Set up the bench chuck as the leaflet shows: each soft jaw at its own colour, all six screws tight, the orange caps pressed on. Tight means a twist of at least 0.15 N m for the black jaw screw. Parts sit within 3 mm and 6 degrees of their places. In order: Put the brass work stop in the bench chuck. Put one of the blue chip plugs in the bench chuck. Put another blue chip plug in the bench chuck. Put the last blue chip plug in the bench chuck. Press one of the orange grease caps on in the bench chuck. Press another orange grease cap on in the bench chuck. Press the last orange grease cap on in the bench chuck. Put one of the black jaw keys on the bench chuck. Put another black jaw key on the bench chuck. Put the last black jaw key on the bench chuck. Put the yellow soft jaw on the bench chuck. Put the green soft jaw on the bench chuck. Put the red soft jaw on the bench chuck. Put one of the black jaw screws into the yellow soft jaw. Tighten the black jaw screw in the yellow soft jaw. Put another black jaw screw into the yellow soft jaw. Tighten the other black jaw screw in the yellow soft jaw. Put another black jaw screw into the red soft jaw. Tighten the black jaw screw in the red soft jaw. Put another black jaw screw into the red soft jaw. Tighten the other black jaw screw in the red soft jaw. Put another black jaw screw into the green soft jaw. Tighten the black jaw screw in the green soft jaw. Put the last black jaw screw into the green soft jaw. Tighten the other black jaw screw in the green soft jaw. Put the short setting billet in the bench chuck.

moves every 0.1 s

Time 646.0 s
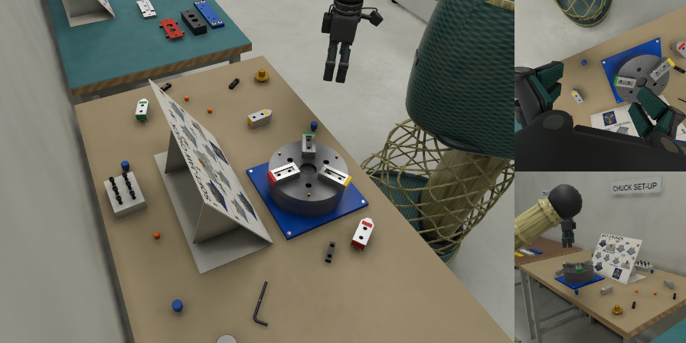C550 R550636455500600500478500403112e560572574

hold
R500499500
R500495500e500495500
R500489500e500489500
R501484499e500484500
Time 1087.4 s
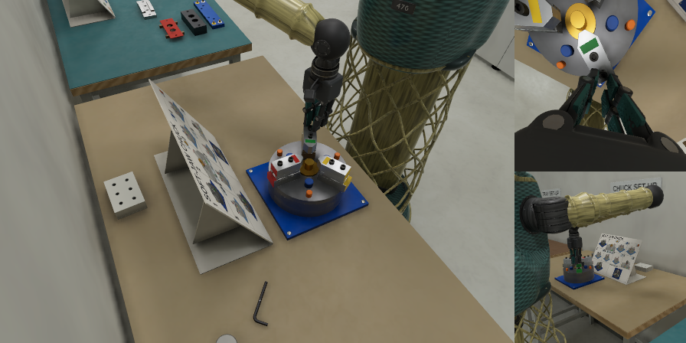C550 R539665438499600500427499568017e447572506

R493500504500451500500e497494509
R493500502500452500500e498497507
R493500501500452500500e499496506
R493500499500451500500e499494506
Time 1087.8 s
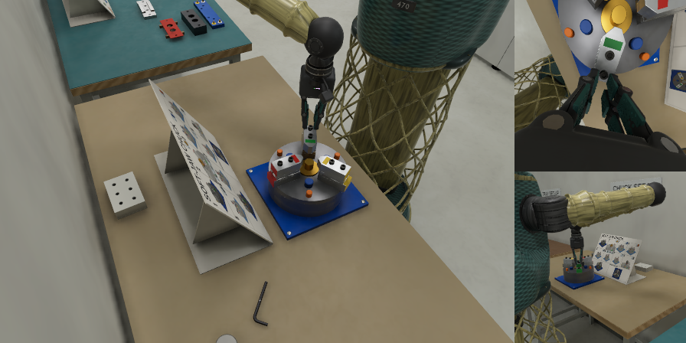C550 R536665439500600500400500501017e446570509

R493499498501451501500e500493502
R493499497501452501500e500493501
R494500495500452500500e500494502
R494500494500451500500e501494500
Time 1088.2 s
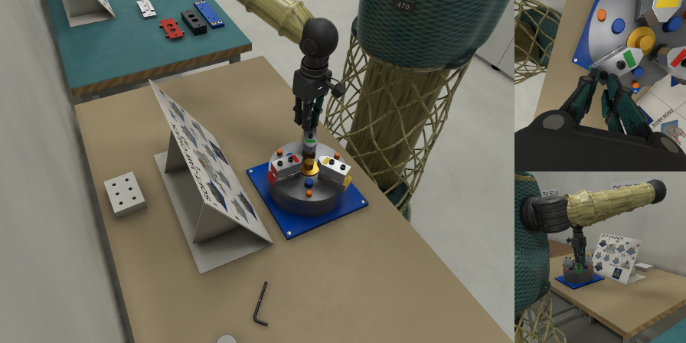C550 R533665438500600500426500433017e446567510

R495500493500451500500e502494497
R497499493500456500500e503495495
R499500494500465500500e502497496
R500499496500477500500e501499498
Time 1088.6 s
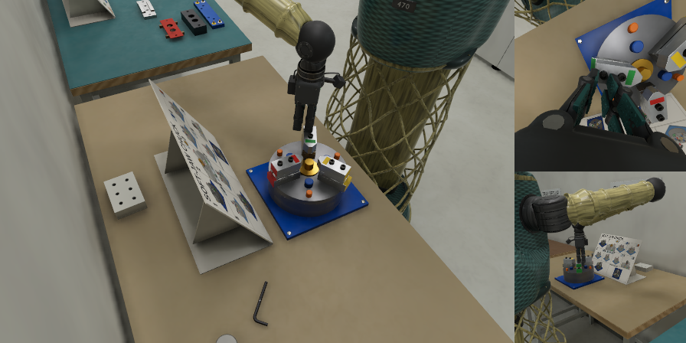C550 R531665435500600500482500402017e446565509

R500499499500489501500
hold
R501500500500500500500
hold
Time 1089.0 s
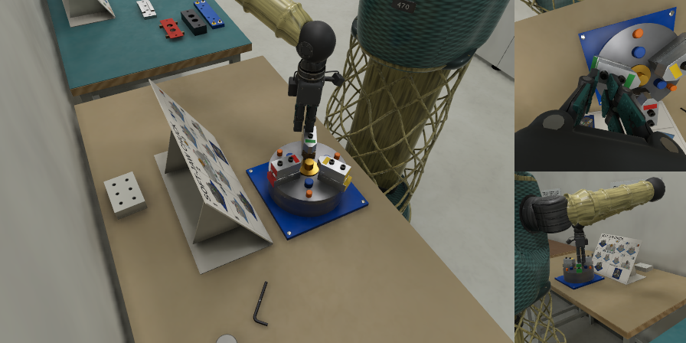C550 R531665435499600500492500400017e447565509

R500500500500505500483
R501500502500516500500
R502500504500528500500
R503500506500539500500e497505505
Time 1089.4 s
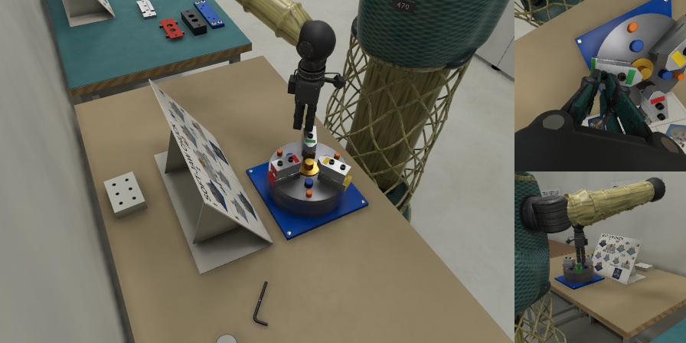C550 R531665436499600500469500405011e446565509

R504500506500546500500e498506503
R506500506500548500500e497506503
R507501505500549499500e499507501
R508501504500549499500e499508500
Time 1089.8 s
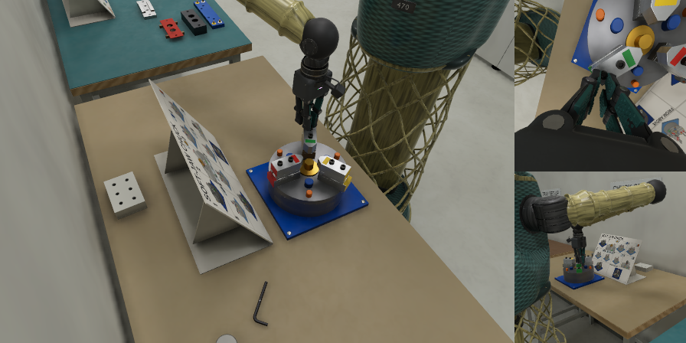C550 R533665438499600500414499450010e446567510

R508501503500548499500e500508498
R508501501500548499500e500507497
R509501500500549499500e501508495
R508501498500549499500e502506493
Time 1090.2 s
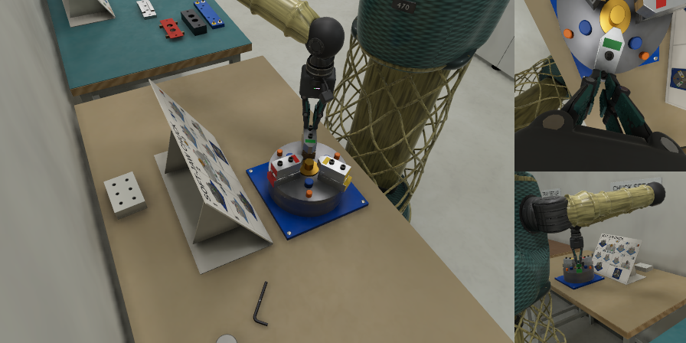C550 R537665439499600500402499522010e446570508

R508501497500548499500e501508494
R507501496500549499500e501508494
R506501495500549499500e501510495
R505501494500549500500e501510494
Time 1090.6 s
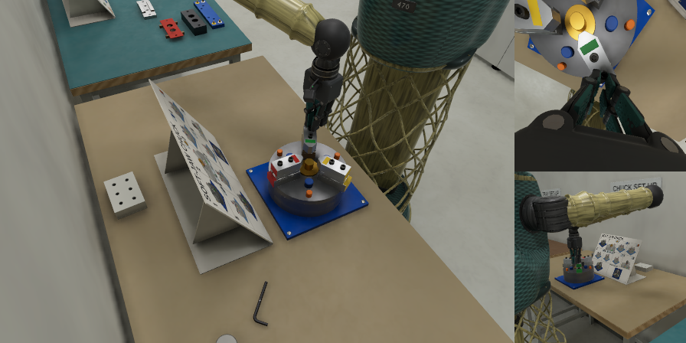C550 R539665437499600500443499582010e447573505

R504501493500550500500
R502501494499543499500
R501501496499531499500
R501501498500518500500
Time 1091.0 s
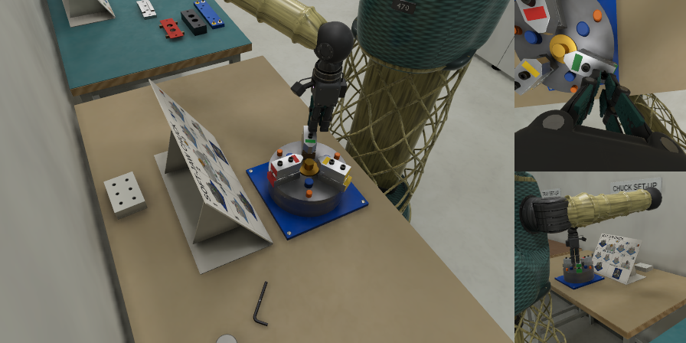C550 R540665434499600500503500600010e447575503

hold
hold
R500501503500489500514
R500501506500476500506e498502505
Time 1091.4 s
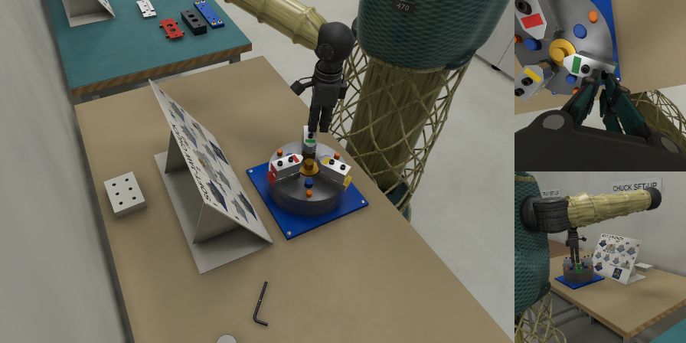C550 R540665434499600500502500600011e447575503

R499501507500463500500
R498500507500454500500
R497500507501450500500
R496500506501450500500e498495507
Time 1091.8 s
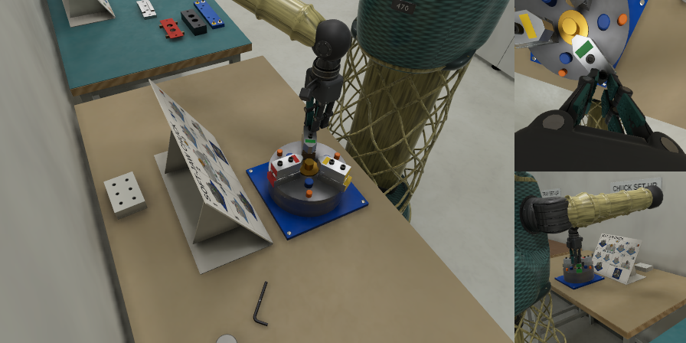C550 R539666437499600500441500581017e447573505

R494499505500452500500e497495509
R493499504500452500500e498494508
R493500502500451500500e499493506
R493500501500451500500e499495507
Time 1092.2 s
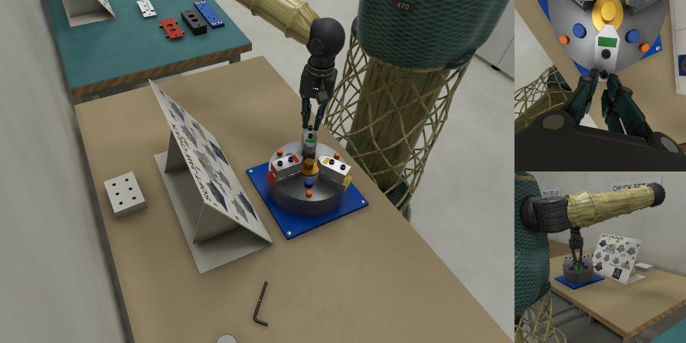C550 R537666439500600500402500519017e446570509

R492499499500451500500e500492505
R492500498501451501500e499493503
R493499496500452501500e501494500
R495500495500452500500e501494500
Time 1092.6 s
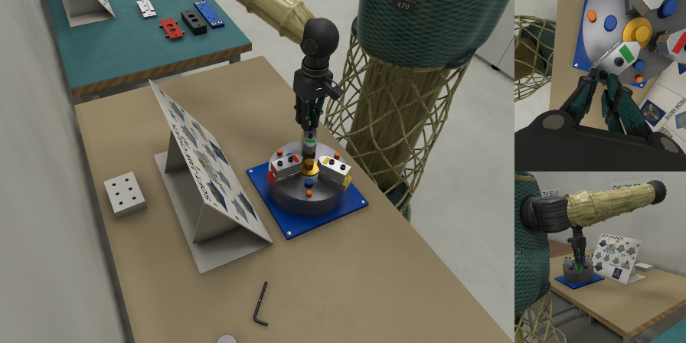C550 R533666438499600500415500448017e446568510

R495500494500451500500e501494500
R496500494500451500500e502495498
R497499494500456501500e502495496
R498499494500465501500e501496497
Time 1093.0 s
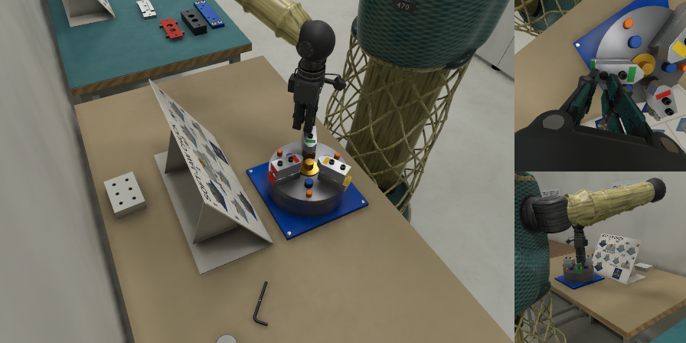C550 R531665436500600500471500404017e446565509

R500500496500477500500
R500500498500490500500
hold
R501500500500500500500
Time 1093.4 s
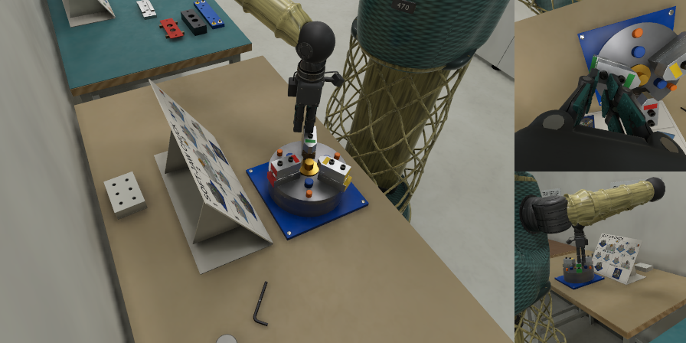C550 R531665435500600500491500400017e447564509

hold
R501500501500505500483
R501500503500515500500
R501500505500527500500
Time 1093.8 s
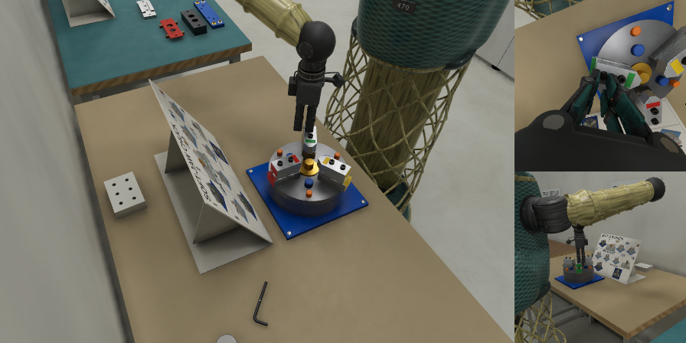C550 R531665435500600500481500402011e446564509

R503500506500539500500e498505503
R504500507500547500500e498508503
R506500506500549499500e498507502
R507500506500548499500e499507501
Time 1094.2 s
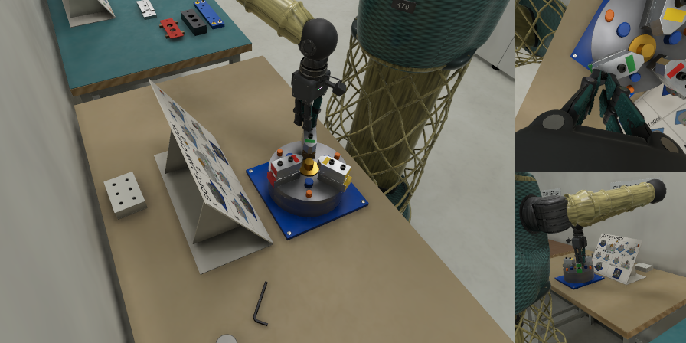C550 R533665438499600500424499435010e446567510

R507500504500548499500e501506498
R508500503501549499500e500505497
R509500502501549499500e501508495
R509500501500548499500e501509496
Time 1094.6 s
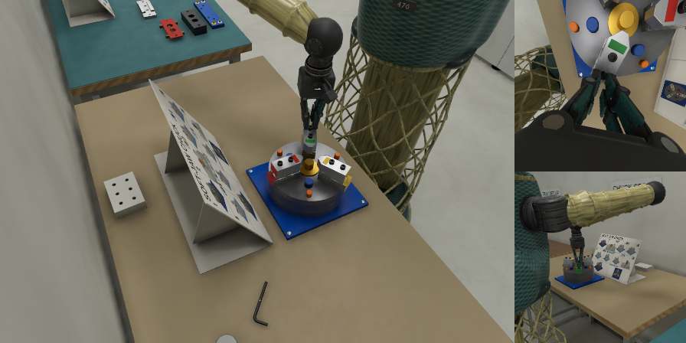C550 R536665439499600500400499503010e446569509

R508501499500548499500e501508495
R508501498500549499500e502508493
R507501497500549499500e502507493
R506501496500548499500e502509494
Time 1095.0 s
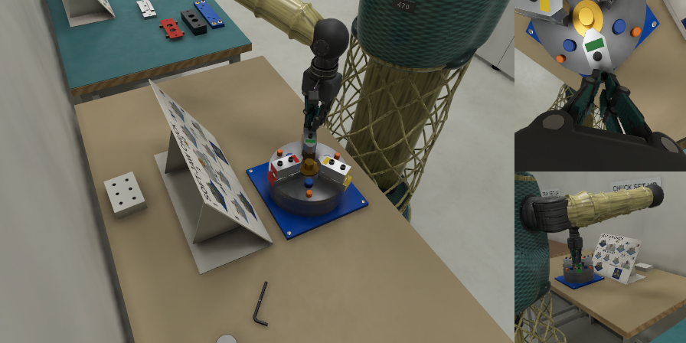C550 R539665438499600500429500570010e447572506

R505501495500549499500e501508495
R504501494500550499500e501510496
R503501495500543500500e501507495
R502501497500532500500e500507498
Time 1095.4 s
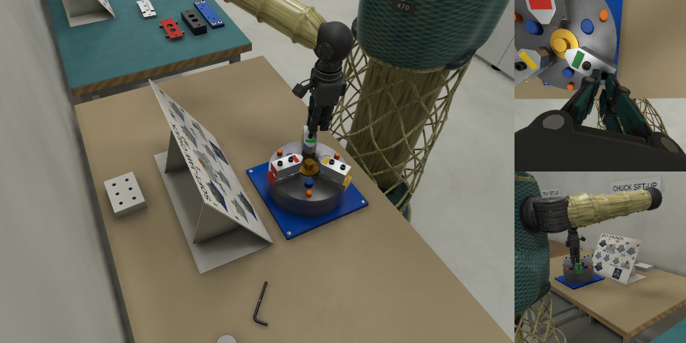C550 R540666435499600500492500600010e447575503

R501501499500518499500
hold
R501501501500501500500
hold
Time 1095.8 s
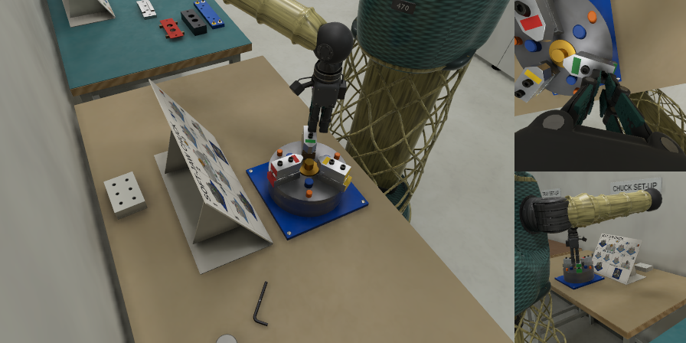C550 R540666434499600500509500600010e447577503

hold
R501501504500489500514
R501501506500476500506
R500501507501463500500
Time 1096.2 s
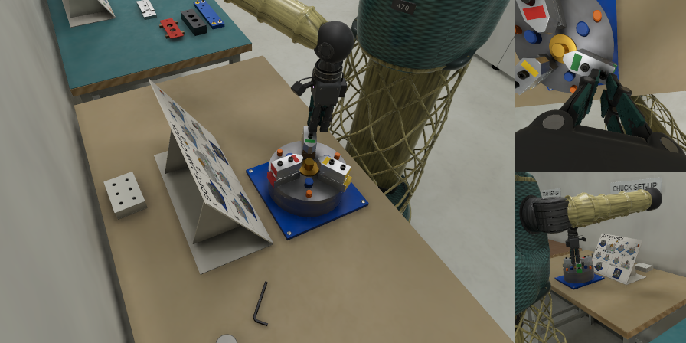C550 R540666435499600499492500600022e447575503

R498501506501453500500e498495505
R496500506501450500500e497496508
R495499506500451500500
R495499506500452500500
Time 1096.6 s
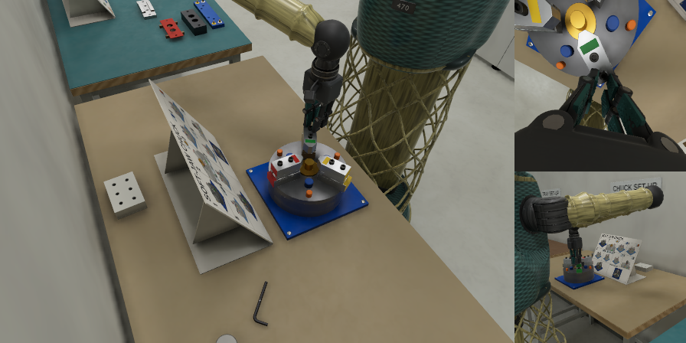C550 R539666438499600500427500569017e446573506

R494499504501451500500
R493500502501451500500e498495507
R493500501500452500500e498496507
R492500500500451500500e500494504
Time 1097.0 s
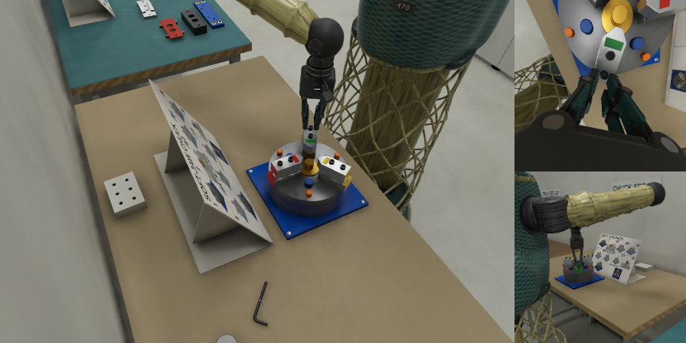C550 R536666439500600500400500501017e446570509

R492499498500451500500e500493504
R494499496500452500500e500494503
R494499495500452501500e501494500
R494500494500451501500e501495499
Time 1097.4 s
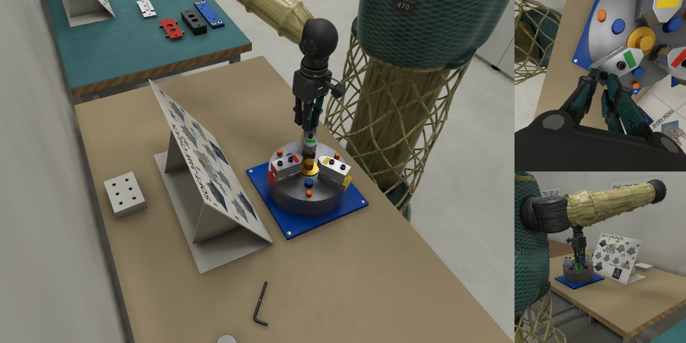C550 R533665438500600500426500433017e446567510

R496500493500451500500e502495497
R497500493500456500500e503495495
R499499495500465500500e502496497
R500500497500477500500e502498497
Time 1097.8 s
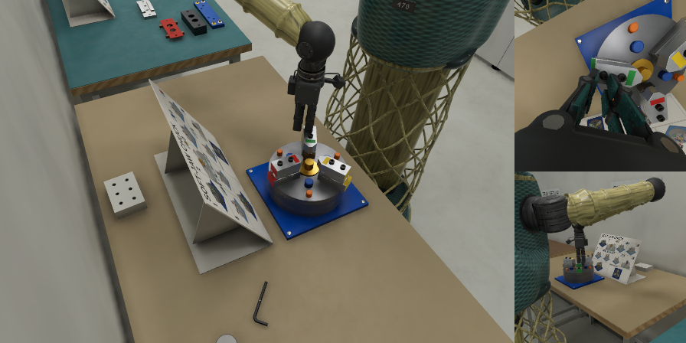C550 R531666435500600500482500402017e446565509

R500500498500489500500
hold
hold
hold
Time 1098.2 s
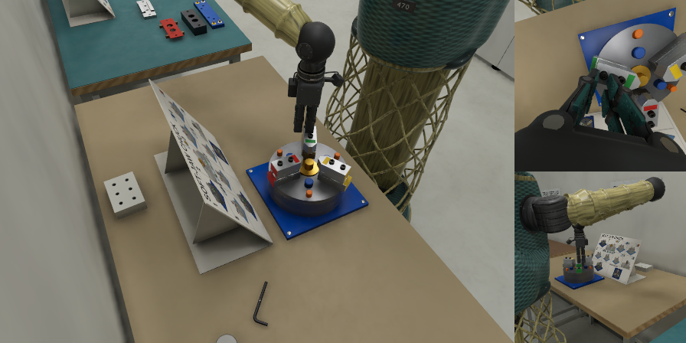C550 R531666435500600500492500400017e447564509

R501500502500511500483
R501500504500524500500
R502499506500536500500e499505503
R503500507500544500500e498507504
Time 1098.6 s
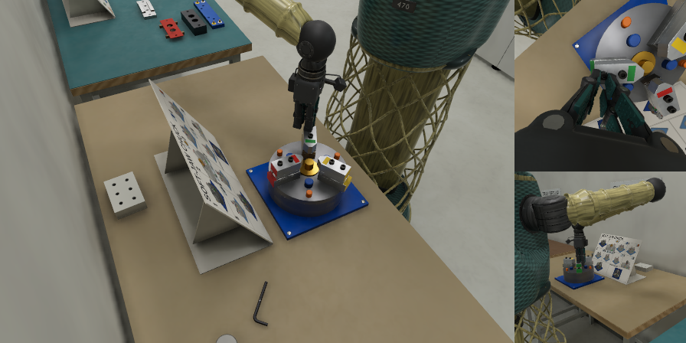C550 R531666437500600500452500412011e446565510

R505500507500548500500e498507503
R506500506500549500500e499506500
R507500505501548499500e500505498
R508500504501548499500e500506497
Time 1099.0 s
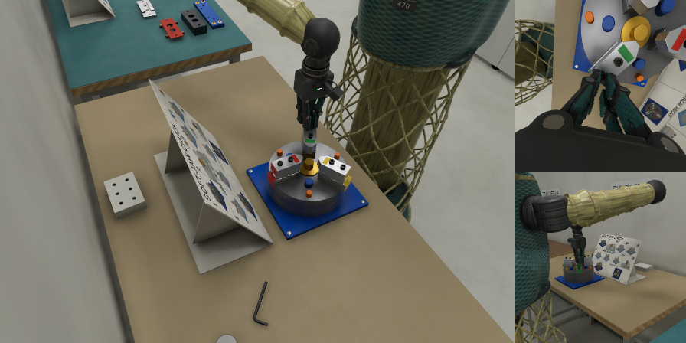C550 R534666439499600500405499468010e446567510

R508500503500549499500e501507497
R509500501500549499500e501509496
R508500500500548499500e501510496
R508500498500548499500e501507494
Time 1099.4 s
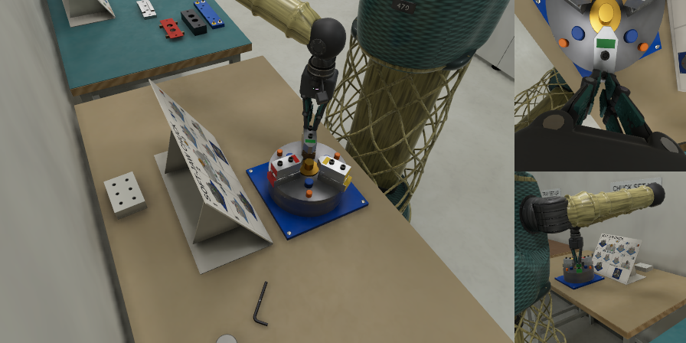C550 R537666439499600500409500541010e446571508

R508500497500549499500e502508493
R507501496500549500500e501509493
R506501495500549499500
R504501494500550499500
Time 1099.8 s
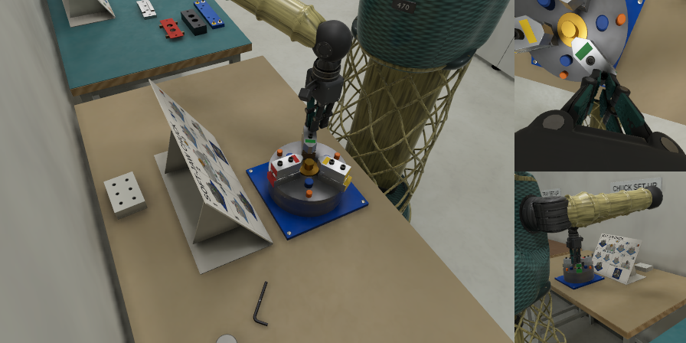C550 R540666436499600500462500592010e447574504

R503501495500546499500
R502501496500536500500e500507497
R501501498500523500500e499509500
R501501500500511499500
